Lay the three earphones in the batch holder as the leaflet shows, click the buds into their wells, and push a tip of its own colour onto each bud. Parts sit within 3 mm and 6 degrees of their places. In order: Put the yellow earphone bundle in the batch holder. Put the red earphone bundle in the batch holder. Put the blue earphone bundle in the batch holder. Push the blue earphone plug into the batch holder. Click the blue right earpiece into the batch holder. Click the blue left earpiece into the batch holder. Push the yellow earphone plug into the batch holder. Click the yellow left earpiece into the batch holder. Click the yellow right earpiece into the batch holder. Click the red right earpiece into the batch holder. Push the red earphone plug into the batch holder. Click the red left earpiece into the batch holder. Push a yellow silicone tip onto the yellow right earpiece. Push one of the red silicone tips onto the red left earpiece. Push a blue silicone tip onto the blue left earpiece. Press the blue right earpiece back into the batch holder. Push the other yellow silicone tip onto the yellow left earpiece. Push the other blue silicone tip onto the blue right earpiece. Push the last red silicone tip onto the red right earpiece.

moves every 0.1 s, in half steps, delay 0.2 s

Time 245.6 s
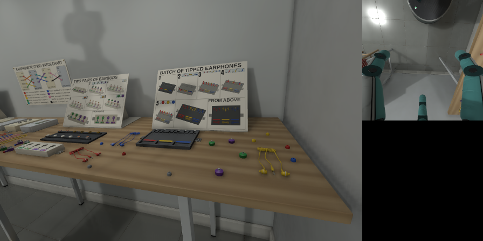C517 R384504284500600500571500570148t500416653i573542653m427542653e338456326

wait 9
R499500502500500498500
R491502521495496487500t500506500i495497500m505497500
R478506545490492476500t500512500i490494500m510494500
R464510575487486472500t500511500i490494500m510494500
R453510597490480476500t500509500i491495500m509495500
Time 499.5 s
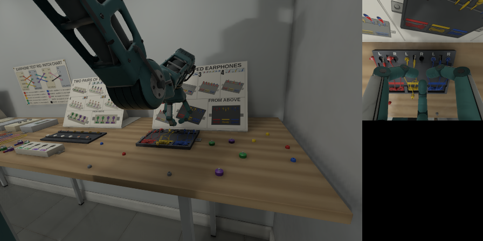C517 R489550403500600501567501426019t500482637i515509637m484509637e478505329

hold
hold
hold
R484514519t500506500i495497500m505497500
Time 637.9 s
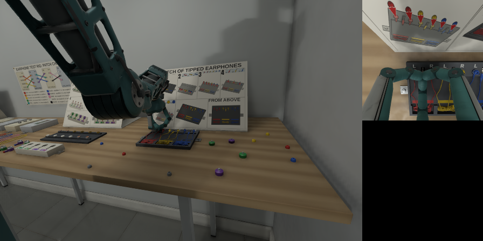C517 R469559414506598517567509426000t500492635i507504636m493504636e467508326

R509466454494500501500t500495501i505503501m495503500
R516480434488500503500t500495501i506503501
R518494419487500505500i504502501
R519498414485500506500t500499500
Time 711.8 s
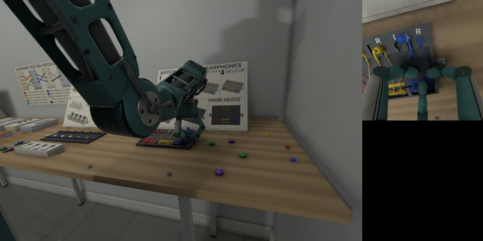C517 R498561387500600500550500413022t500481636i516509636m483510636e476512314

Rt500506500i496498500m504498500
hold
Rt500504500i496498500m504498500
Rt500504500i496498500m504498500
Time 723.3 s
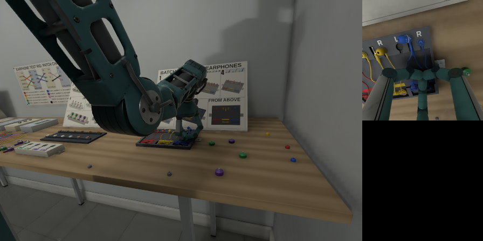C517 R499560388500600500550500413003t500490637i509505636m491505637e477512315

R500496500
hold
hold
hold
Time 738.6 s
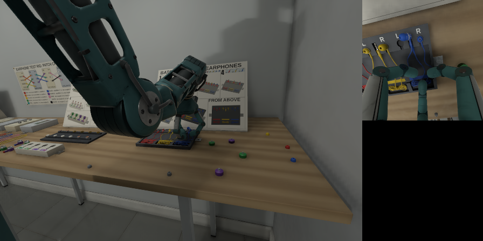C517 R498557387500600500550500413022t500481636i517510636m483510637e477512314

R500476500
hold
hold
hold
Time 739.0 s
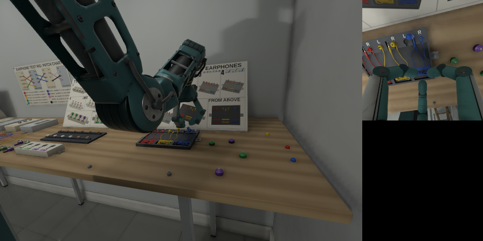C517 R498547387500600500550500413022t500481636i517510636m483510637e478511316

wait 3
R504524499
R509548496
R509556494
R507550494
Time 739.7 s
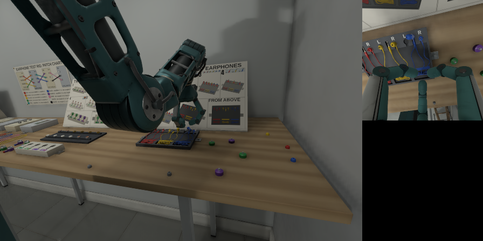C517 R499549387500600500550500413022t500481636i517510636m483510637e478511316

R503540497
R501528498
R500514500
hold
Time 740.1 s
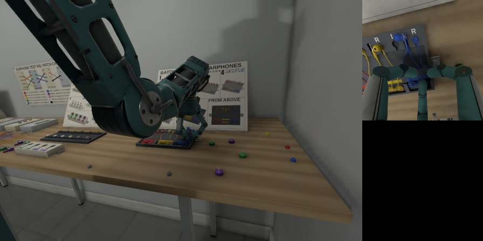C517 R500560386500600500550500413022t500481636i517510636m483510637e477512314

R500502500i500500501
hold
hold
hold
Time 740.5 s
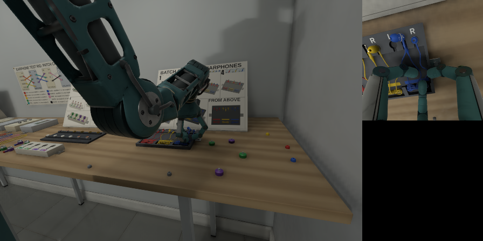C517 R500561386500600500550500413022t500481636i516509636m483510637e477512313

Ri501501502
Rt500505500i497498501m504497500
hold
Rt500505500i496498501m505497500
Rt500504500i496498501m505497500
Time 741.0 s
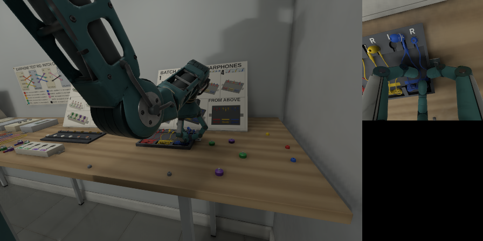C517 R500561386500600500550500413020t500482636i516509636m484509637e477512313

Rt500504500i496498501m505497500
Rt500504500i496498501m505497500
Rt500504500i496498501m505497500
Rt500505500i496498501m505497500
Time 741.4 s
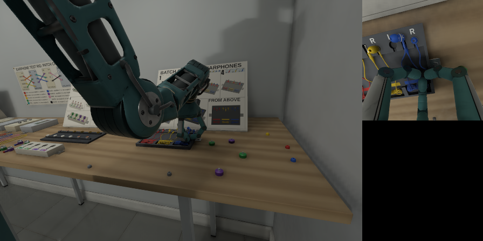C517 R500561386500600500550500413006t500489636i510506636m491505637e477512313

Rt500505500i496498500m505497499
Rt500505500i496497500m506497499
Rt500506499i495497499m506496498
Rt500507498i495497499
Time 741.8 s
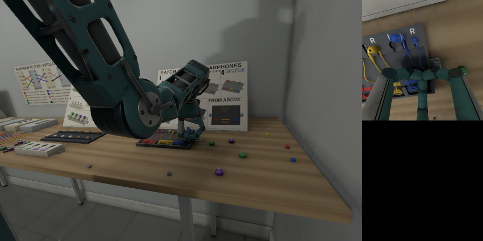C517 R500561386500600500550500413000t500492638i507504637m493504638e477512313

Ri494496499
Rt500504496i496498497m506497495
Rt500507495i493496495m509495493
Rt500505495i495497495m507496493
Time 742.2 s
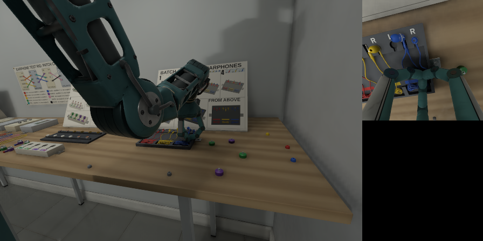C517 R500561386500600501550500413000t500493640i507504639m494504640e477512313

R500500500t500498497i501501497m500500496
R500494500t500490499i508505498m492504497
R500484500t500488500i510506499m490506498
R500482500t500491499
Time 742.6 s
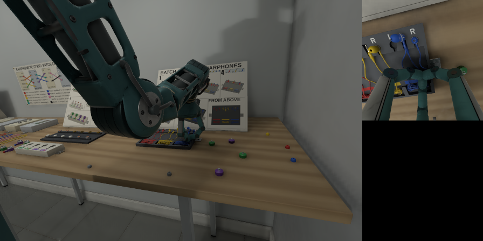C517 R500561386500600500550500413000t500492638i507504637m493504639e477512313

Rt500496499
hold
hold
hold
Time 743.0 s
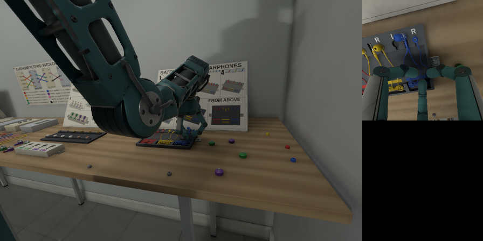C517 R500558386500600500550500413021t500481637i516509636m484509637e477512314

R500472500
R500448500
R500444500
R500458498
R500476500
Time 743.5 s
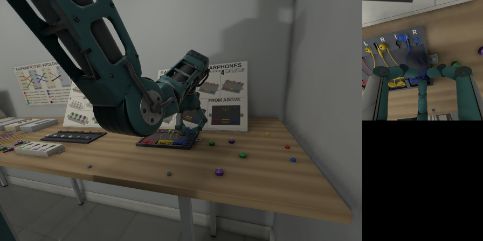C517 R500553386500600501550500413022t500481637i517510637m483510637e478512314

hold
hold
R500500500
hold
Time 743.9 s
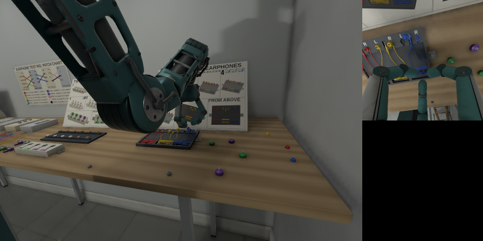C517 R500547386500600500550500413022t500481637i517510637m483510637e478511316

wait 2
R500524500
R500548500
R500556498
R500550498
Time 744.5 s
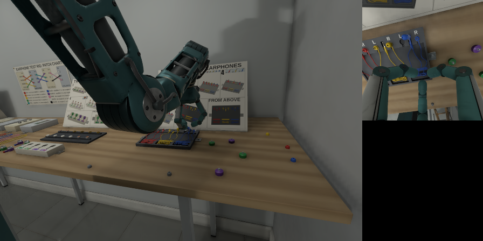C517 R500551386500600500550500413022t500481637i517510637m483510637e478511315

R500540498
R500528500
R500514500
hold
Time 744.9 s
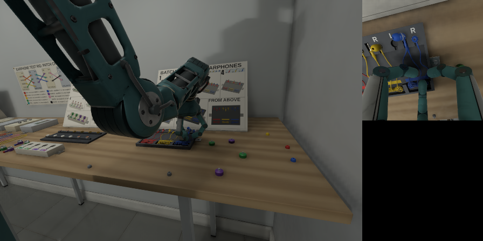C517 R500560385500600500550500413022t500481637i517510637m483510637e477512313

hold
hold
Rt500506500i496498501m505497500
hold
Rt500505500
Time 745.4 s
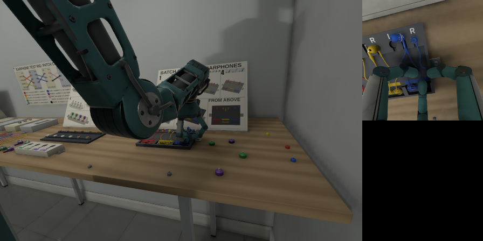C517 R500561386500600500550500413022t500481637i516510636m483510637e477513313

Rt500504500i496498501m505497500
Rt500504500i496498501m505497500
Rt500504500i496498501m505497500
Rt500505500i496498501m505497500
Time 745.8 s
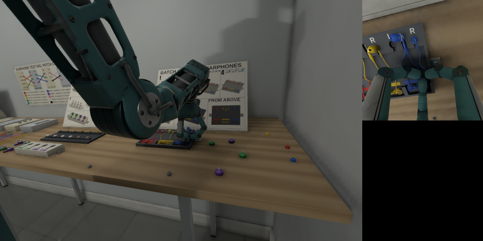C517 R500561386500600501550500413010t500487637i512507636m489507637e477513313

Rt500505500i496498500m505497499
Rt500505500i496498500m505497499
Rt500506499i495497500m506496498
Rt500507498
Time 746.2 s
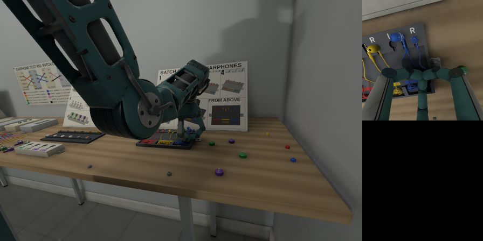C517 R500561385500600500550500413000t500492638i508504637m493504638e477513313

Rt500507498i494497499
Rt500505497i496497498m504498496
Rt500506495i494497495m507496494
Rt500504495i496498495m506497494
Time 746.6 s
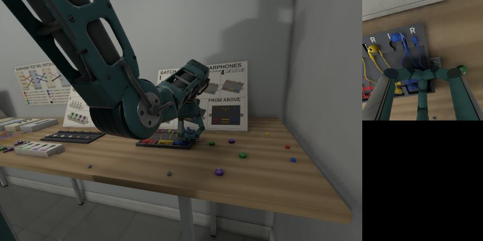C517 R500561385500600501550500413000t500493640i507504639m493504640e477513313

R500500500t500497497i502501497m500500496
R500492500t500490498i508505499m492504497
R500484500t500488499i510506500m490506498
R500484500
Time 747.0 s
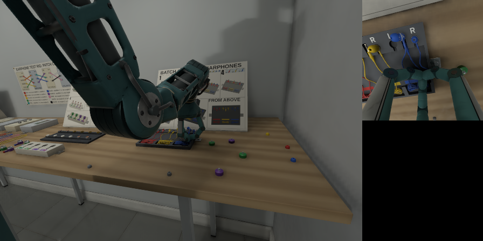C517 R500561385500600500550500413001t500491637i508504636m493504638e477513313

R500490500
Ri501501500
hold
hold
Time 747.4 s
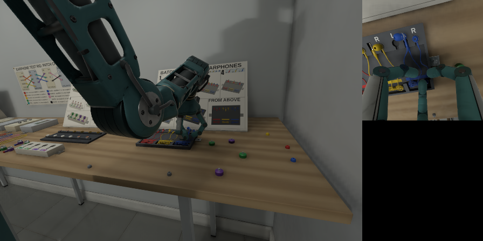C517 R500558385500600500550500413021t500481637i517510637m484509636e477512313

R500474500
R500448500
R500442500
R500458500
R500476500
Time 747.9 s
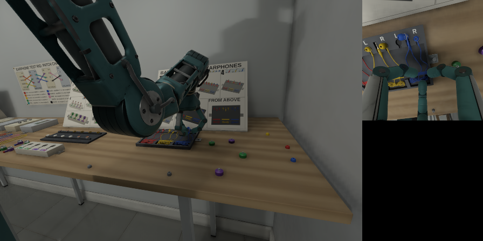C517 R500553386500600501550500413022t500480637i517510637m483510636e477512314

hold
hold
hold
hold
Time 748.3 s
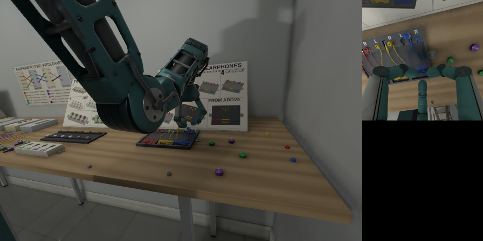C517 R500547385500600500550500413022t500480637i517510637m483510636e478511316

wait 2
R497524503
R495548505
R493558504
R495552503
R496540501
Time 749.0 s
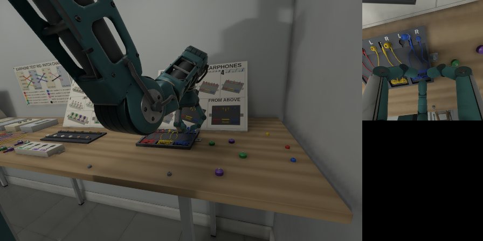C517 R499554386500600500550500413022t500480637i517510637m483510636e478512315

R500528500
R500514500
hold
R500502500
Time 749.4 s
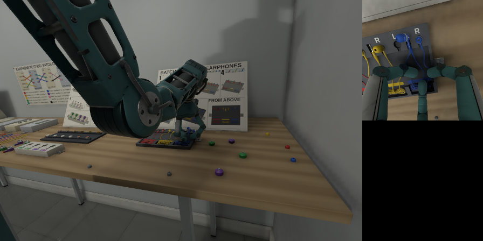C517 R499561387500600500550500413022t500480637i516509636m483510636e476512314

hold
hold
Ri501501501
Rt500506500i497498501m504498500
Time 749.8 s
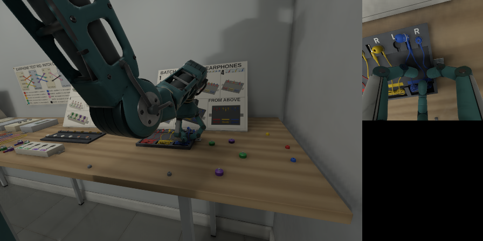C517 R499561387500600500550500413022t500480637i516509636m483510636e476512314

hold
Ri496498501m504498500
Rt500505500i496498500m504497500
Rt500504500i496498500m504497500
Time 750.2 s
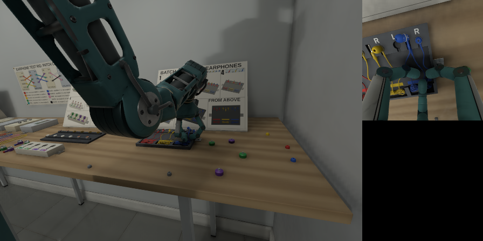C517 R499561387500600500550500413014t500486637i513508636m486508637e476512314

Rt500505500i496498500m504497500
Rt500505500i496498500m505497500
Rt500505500i496498500m505497500
Rt500505499i496498500m505497499
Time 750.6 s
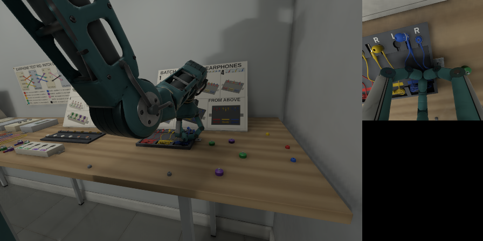C517 R499561386500600500550500413004t500491637i509505636m490506637e476512314

Rt500506499i495497500m505497499
Rt500506499i495497499m506497499
Rt500503498i497498498m503498498
Rt500506496i494496495m507496495
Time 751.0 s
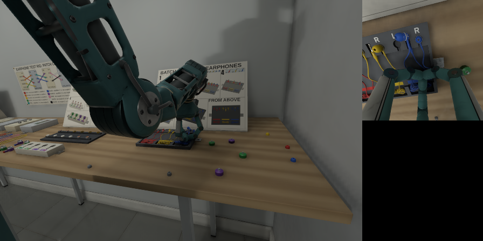C517 R499561386500600500550500413000t500494639i507504639m492505639e477512314

Rt500507495i492496494m508495494
Rt500507495
hold
hold
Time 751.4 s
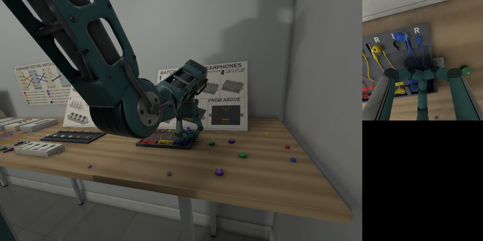C517 R499561386500600500550500413000t500494639i507504638m493504638e477512314

hold
R500500502t500505496i494496495m506496495
R500496502t500498497i500500497m501500497
R500490502t500490498i507504498m494504498
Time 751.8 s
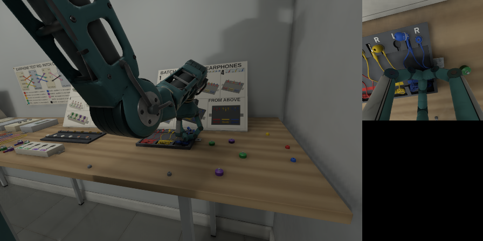C517 R499561386500600500550500413000t500494639i507504638m493504638e477512314

R500484500t500487499i510506499m491505499
R500486500t500490500
hold
hold
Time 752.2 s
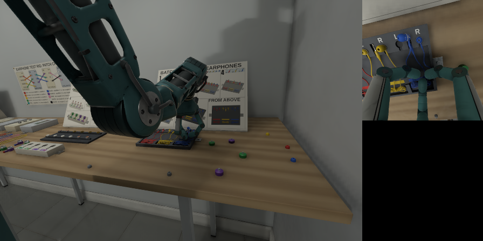C517 R499559387500600500550500413015t500483637i514508636m487508636e477512314

hold
R500478516500496492500i499500500
R497458538499488480500
R496464565498474459500
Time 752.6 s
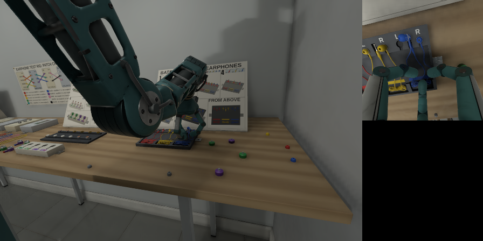C517 R499558387500600500550500413022t500481637i517510637m484509637e477512314

R493488578494466446500
R494498574494470452500
R496498555496480468500
R499498529500490484500
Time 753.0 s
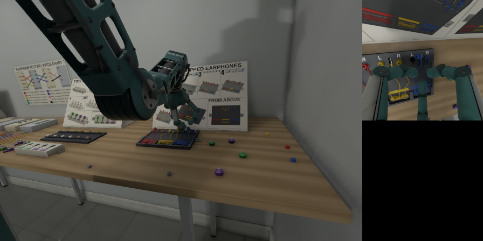C517 R499552400530595500563480424021t500481637i516509637m484509637e474508324

hold
hold
hold
hold
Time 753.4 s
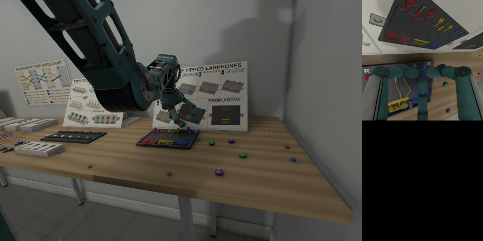C517 R499552406540592502565473429021t500481637i516509637m484509637e472506329

hold
R503512503498496500500t500501500i499500500m501499500
R506520507496494501500
R508524506t500501500
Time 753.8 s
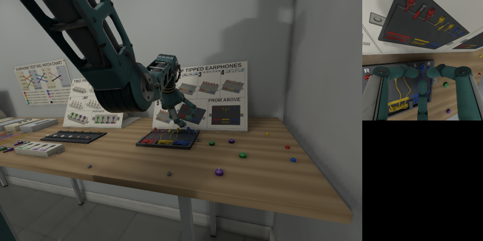C517 R499552406540592502565473429021t500481637i516509637m484509637e472506329

R507520502500498500500
R506516500
R506512499
R504510499
